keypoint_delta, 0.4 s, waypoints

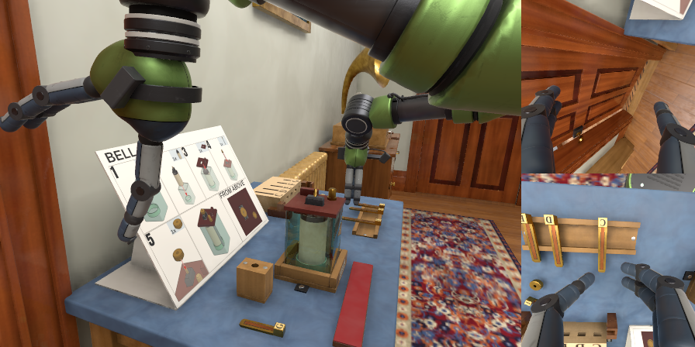R 253 292 868, -1 100 -2, -26 -2 -96, 36, tips 0 -27 145, 12 26 146, -12 26 147. L -178 87 317, -69 71 16, 69 71 -16, 126, tips 0 75 145, 12 -74 147, -12 -74 147. Base. Camera 378, 0 26 97, 100 -1 0

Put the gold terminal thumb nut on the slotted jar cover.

R500498497501500501501501501t500499500i500501500m500501499 L500500497501500500501500499 B523473500
